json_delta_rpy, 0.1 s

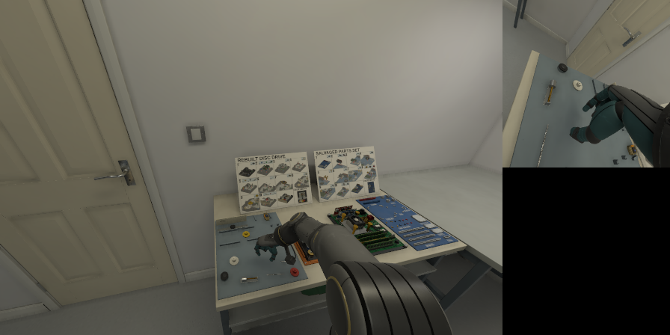R 410 19 63, 0 0 -100, 60 80 0, 22, tips 13 15 104, 13 63 106, 6 36 62. Base. Camera 29 142 629, 87 -16 -46, -18 -98 0

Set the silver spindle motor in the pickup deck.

{"arm": {"position": {"x": -1.2, "y": 27.2, "z": -0.1}, "rotation": {"roll": -0.2, "pitch": 0.0, "yaw": 1.5}, "grip": 0.28}}
